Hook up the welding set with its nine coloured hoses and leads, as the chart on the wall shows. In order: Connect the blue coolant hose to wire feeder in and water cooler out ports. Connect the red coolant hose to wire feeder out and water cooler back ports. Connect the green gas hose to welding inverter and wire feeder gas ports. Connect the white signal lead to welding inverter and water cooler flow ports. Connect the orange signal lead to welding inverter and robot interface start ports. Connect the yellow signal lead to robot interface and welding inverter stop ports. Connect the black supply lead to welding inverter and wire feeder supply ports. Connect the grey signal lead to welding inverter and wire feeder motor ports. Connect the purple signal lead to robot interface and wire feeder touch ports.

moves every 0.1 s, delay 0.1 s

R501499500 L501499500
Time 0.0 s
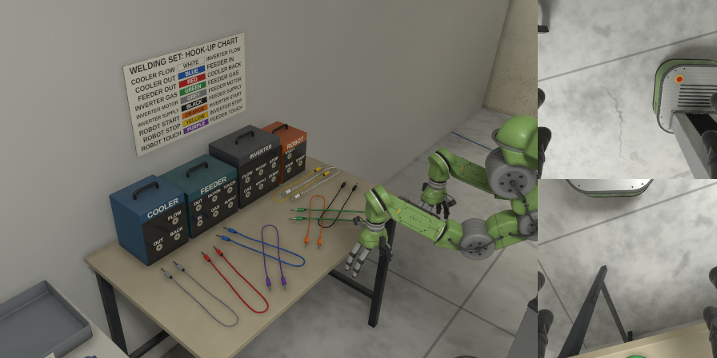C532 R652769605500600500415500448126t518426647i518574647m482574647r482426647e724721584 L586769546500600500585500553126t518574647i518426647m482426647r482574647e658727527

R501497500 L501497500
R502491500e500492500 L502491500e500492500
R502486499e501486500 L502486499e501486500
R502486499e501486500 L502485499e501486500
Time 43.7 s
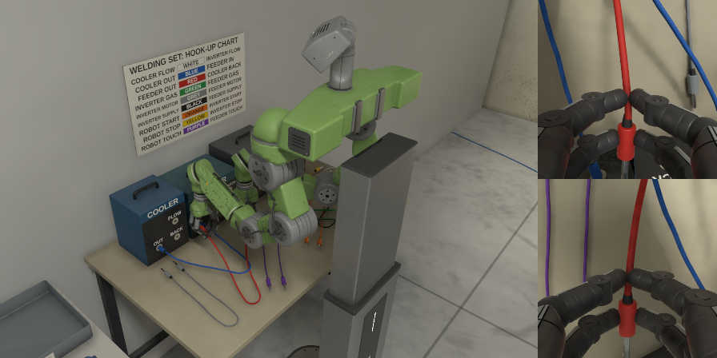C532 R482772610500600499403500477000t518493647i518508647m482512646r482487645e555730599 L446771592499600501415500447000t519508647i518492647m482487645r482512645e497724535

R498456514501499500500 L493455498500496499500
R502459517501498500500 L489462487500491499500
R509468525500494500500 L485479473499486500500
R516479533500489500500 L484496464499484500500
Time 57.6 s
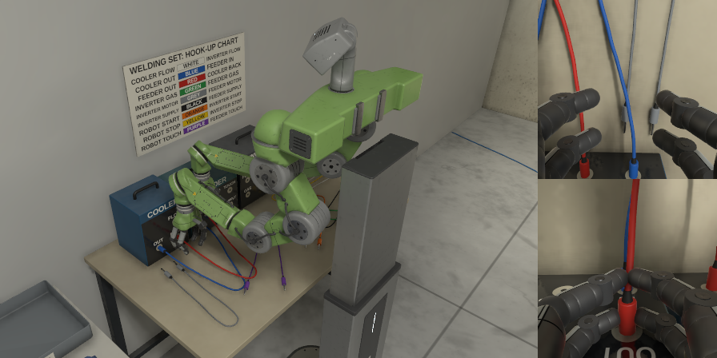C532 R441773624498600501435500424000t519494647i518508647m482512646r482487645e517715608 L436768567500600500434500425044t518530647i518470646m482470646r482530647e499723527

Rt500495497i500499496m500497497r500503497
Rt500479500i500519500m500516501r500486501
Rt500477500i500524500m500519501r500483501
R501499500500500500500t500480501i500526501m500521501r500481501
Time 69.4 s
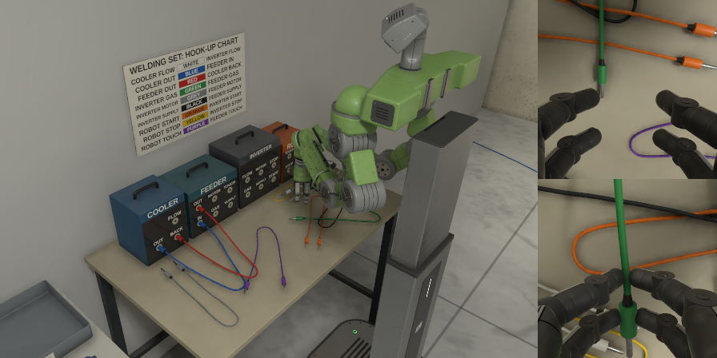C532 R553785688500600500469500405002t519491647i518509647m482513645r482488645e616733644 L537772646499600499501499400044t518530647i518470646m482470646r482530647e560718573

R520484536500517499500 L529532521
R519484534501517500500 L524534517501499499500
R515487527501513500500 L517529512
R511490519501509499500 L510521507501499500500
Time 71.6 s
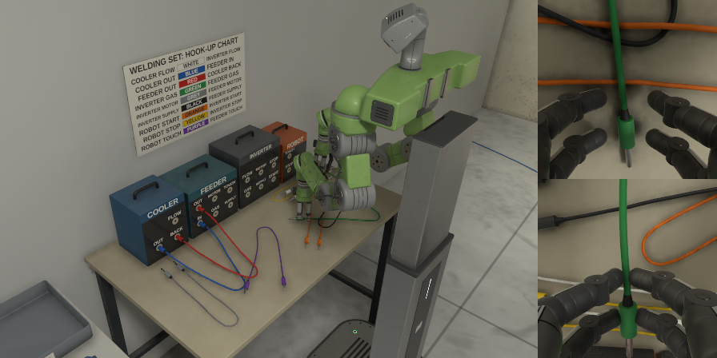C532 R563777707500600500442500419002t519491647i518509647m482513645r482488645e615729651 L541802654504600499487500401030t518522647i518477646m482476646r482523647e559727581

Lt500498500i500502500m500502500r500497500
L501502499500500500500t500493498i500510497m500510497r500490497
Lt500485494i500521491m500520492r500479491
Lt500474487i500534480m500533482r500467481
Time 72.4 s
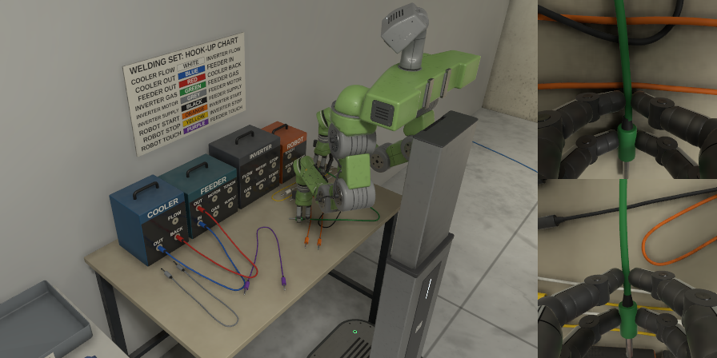C532 R563777707500600500442500419002t519491647i518509647m482513645r482488645e615729651 L541805654503600499487500401002t518509643i518491642m482487643r482513643e559728581

Lt500480489
hold
hold
L500488499500500501500i500530482
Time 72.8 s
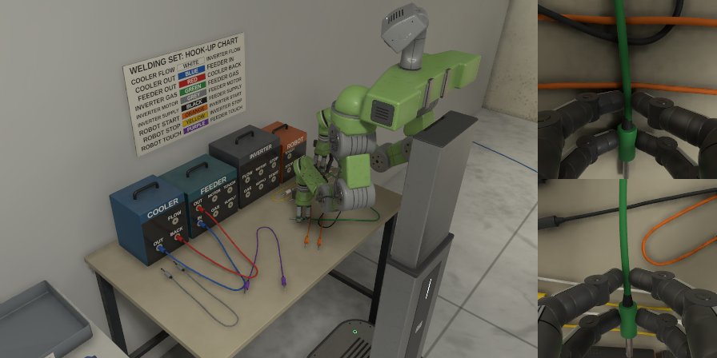C532 R563777707500600500442500419002t519491647i518509647m482513645r482488645e615729651 L541805654503600499487500401002t518509643i518491642m482487643r482513644e559728581

L500476499
L501467501501500502500r500465480e501494497
L501463503m500533481e501494501
L499458508500500501500
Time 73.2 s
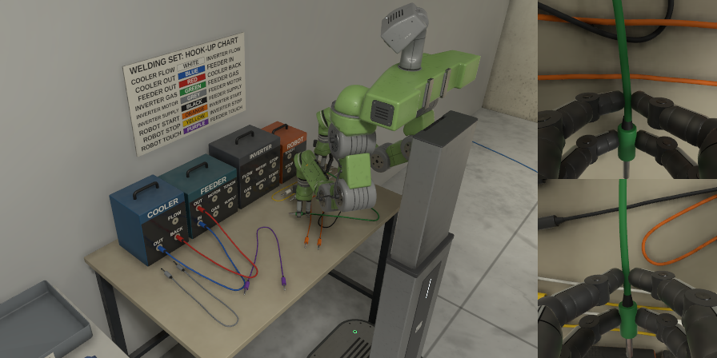C532 R563777707500600500442500419002t519491647i518509647m482513645r482488645e615729651 L540796654502600500487500401002t518509643i518491643m482487644r482513644e559727580

R500497500 L497454513
R499488505 L497452516t500479489m500534480r500465479
R498477511 L497452517499500500500
R497465516 L497452518
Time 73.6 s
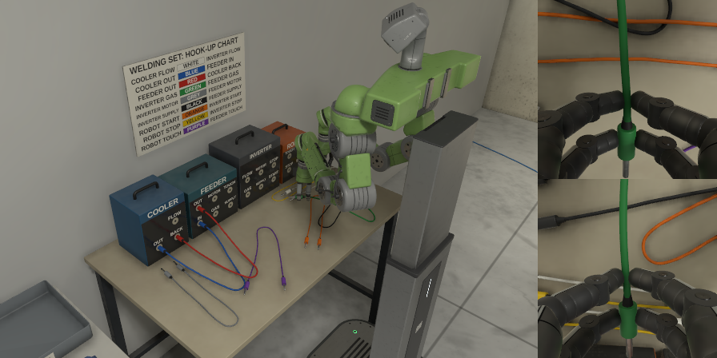C532 R563775708500600500442500419002t519491647i518509647m482513645r482488645e614728652 L540778659501600501487501401002t518509643i518491643m482487644r482512644e558720584

R497458519 L497452517t500479488i500531481
R496454521 L497451516
R496454521 L497451516
R496454521 L497451517
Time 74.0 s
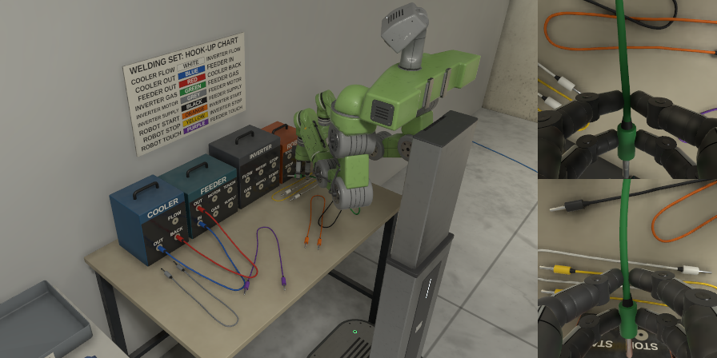C532 R562758716500600500442500419002t518491647i518509647m482513645r482488645e609718660 L538757667500600500487500401002t518509644i518491643m482487644r482512644e556709593

R497455519 L496453515500501500500
R498459511500501500500 L489457506500503500500
R500469500501503500500 L481464496500505500500
R503494482501504500500e507490487 L473482484500508500500e489498498
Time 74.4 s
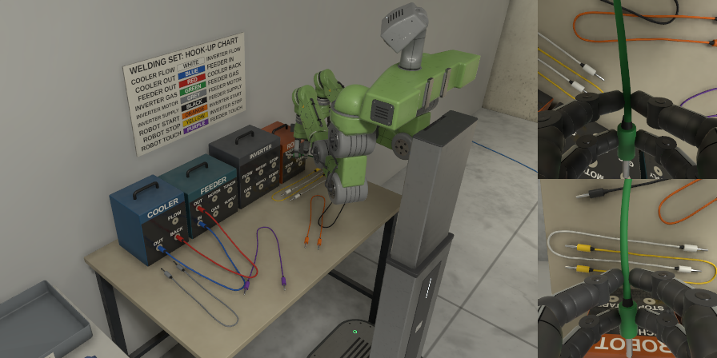C532 R560740724500600500441499419002t518491647i518509647m482513645r482488645e605704667 L535737673500600500485500401002t518509644i518491643m482487644r482512644e554696601

R506518466500504499500e507497487 L467501474500511500500e488515491
R507530459500504499500 L466513468500511500500
R507531461501504500500 L466515466500511500500
R506527468500503500500 L466516464500511500500
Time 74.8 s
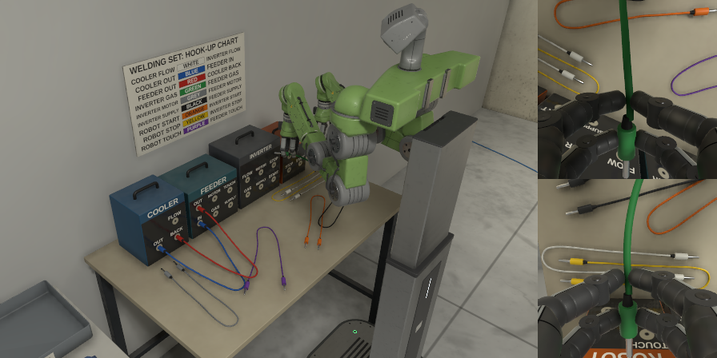C532 R562744713501600500436501423002t518491647i518509647m482513645r482488645e610704658 L522735665501600500471500404002t518509644i518491643m482487644r482512644e550698597

R504519478499502500500 L467516463499511501500
R503510488 L469516461499511501500
R501503496 L471515459500511500500
Re499504501 L475515454500511500500
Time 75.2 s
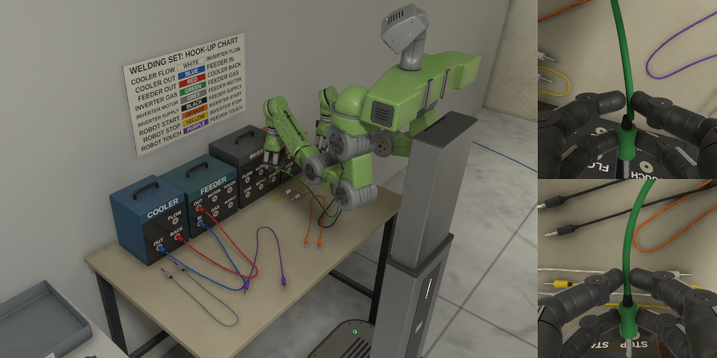C532 R564752703500600500434500425002t518491647i518509647m482513645r482488645e615712650 L508742649500600500455500411002t518509644i518491643m482487644r482512644e547706588

L478515450499511501500
L478515452499511501500
L476514459499510500500r500464478e499509485
L478512468499508500500e497503490
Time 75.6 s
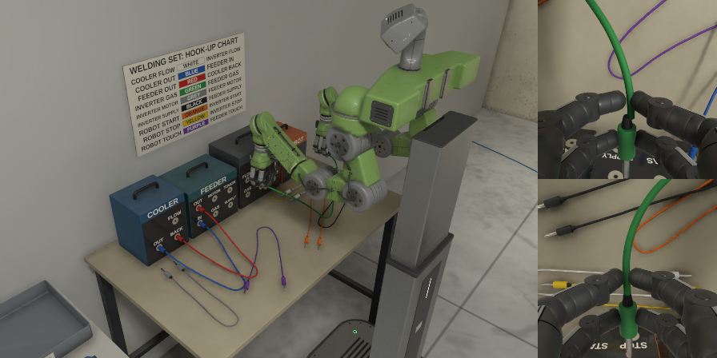C532 R564752703500600500434500425002t518491647i518509647m482513645r482488645e615712650 L497749629500600501441501419002t518509644i518491643m482487644r482512644e548713578

L483509478499506501500e498502494
L491505488499504501500
hold
hold
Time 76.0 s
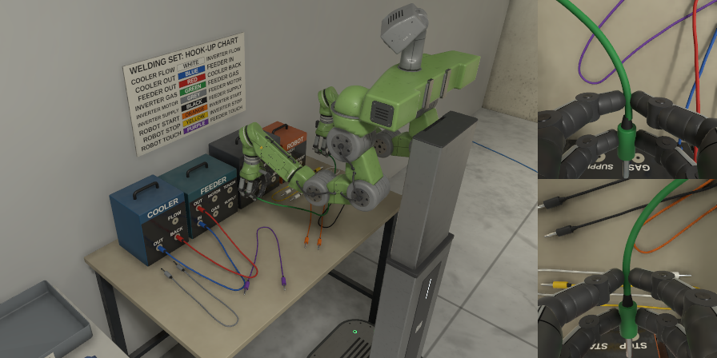C532 R563753703500600500434500425002t518491647i518509647m482513645r482488645e615712651 L489753619500600500434500425002t518509644i518491643m482487644r482512644e547714575

hold
hold
hold
hold
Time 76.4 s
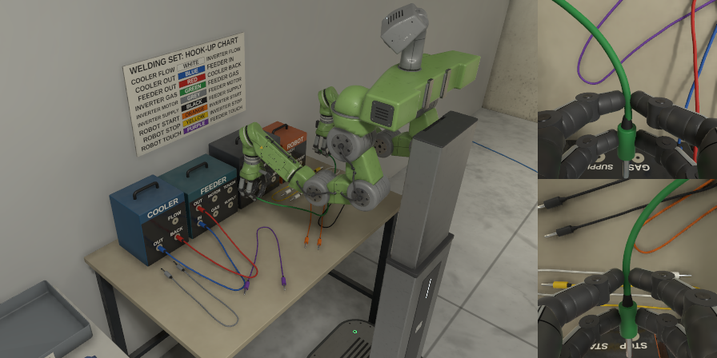C532 R564752703500600500434500425002t518491647i518509647m482513645r482488645e615712650 L489753619500600500433500425002t518509644i518491643m482487644r482512644e547714575

hold
hold
hold
hold
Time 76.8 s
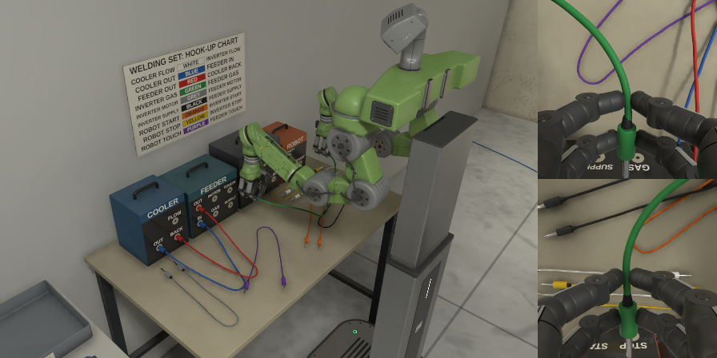C532 R564753703500600500434500425002t518491647i518509647m482513645r482488645e615712650 L489753619500600500433500425002t518509644i518491643m482487644r482512644e547714575

B501501500
B502502500
B504502500
R500500499 B505503500
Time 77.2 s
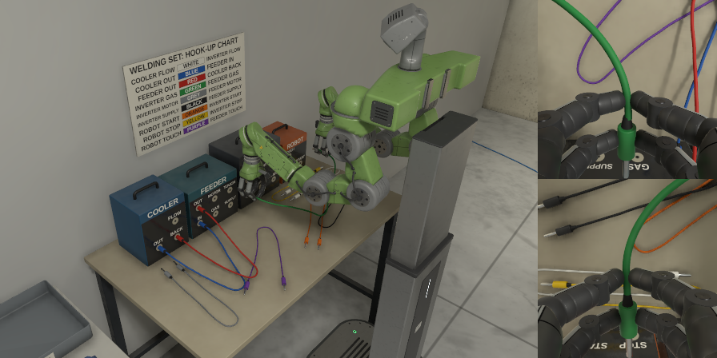C532 R563752703500600500434500425002t518491647i518509647m482513645r482488645e614712650 L488753619500600500433500425002t518509644i518491643m482487644r482512644e546714575

B506504501
B507504501
B508504500
B508505500
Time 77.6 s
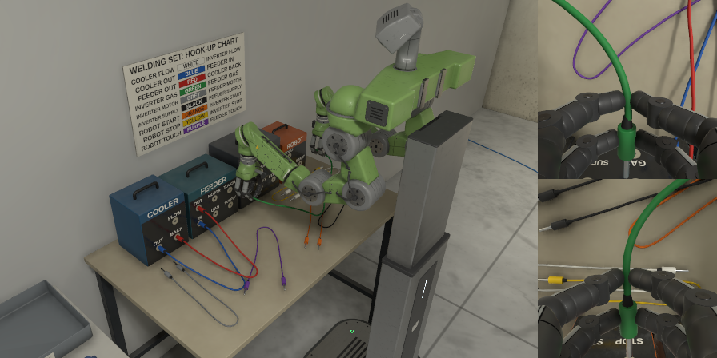C532 R559753704500600500434500425002t518491647i518509647m482513645r482488645e611712651 L485753620500600500434500425002t518509644i518491643m482487644r482512644e543714575

B509505501
B509505501
B509505500
B508505500
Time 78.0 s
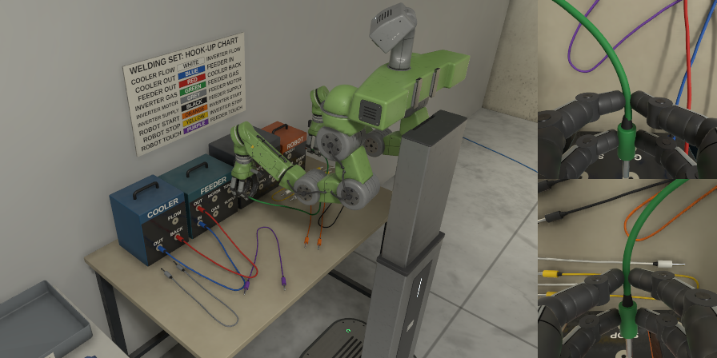C532 R555753705500600500434500425002t518491647i518509647m482513645r482488645e607712652 L481753621500600500434500425002t518509644i518491643m482487644r482512644e539714576

B508505501
B507504501
B507504500
B505503500
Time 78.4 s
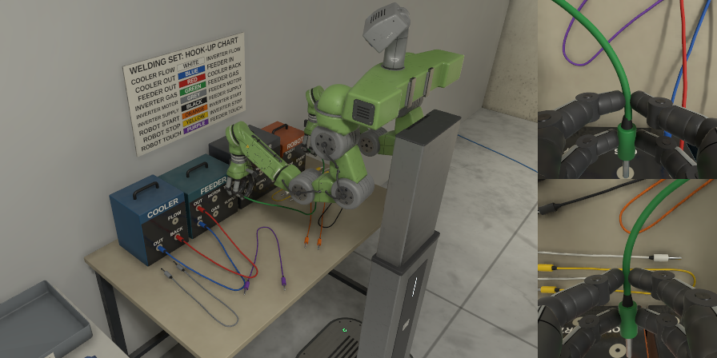C532 R551753705501600500434500425002t518491647i518509647m482513645r482488645e603712653 L477753621500600500434500425002t518509644i518491643m482487644r482512644e535714577

B504502500
B503502500
hold
hold
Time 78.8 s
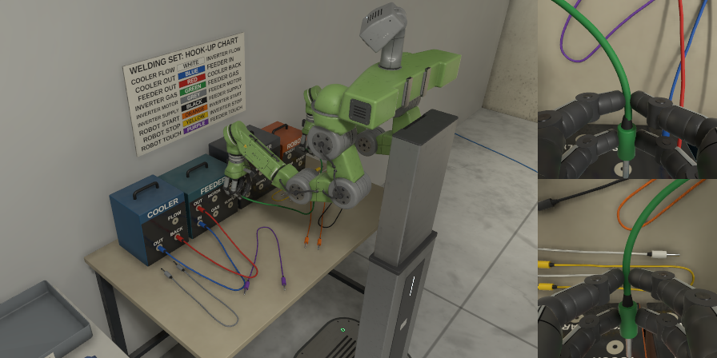C532 R549753706500600500434500425002t518491647i518509647m482513645r482488645e601712653 L475753622500600500434500425002t518509644i518491643m482487644r482512644e533714577

hold
hold
hold
hold
